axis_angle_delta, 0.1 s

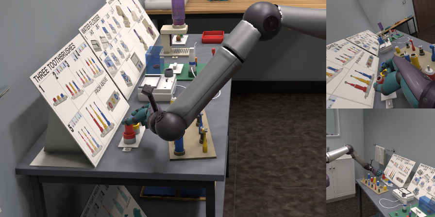R 745 -96 86, 72 -57 -39, -59 -80 7, 23, tips 16 20 124, 15 74 125, 6 43 74, -10 41 64, -21 39 59. Base. Camera 816 1308 718, -11 -91 -40, -99 14 -5

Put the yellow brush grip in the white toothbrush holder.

position: -2.5 0.1 2.3; rotation: 0.24 0.62 0.74 12.8; gripper: 2.3; thumb: 0.0 0.0 0.0; index: 0.0 0.0 0.0; middle: 0.0 0.0 0.0; ring: 0.0 0.0 0.1; little: 0.0 0.0 0.0
base: 0.0 0.0 0.0
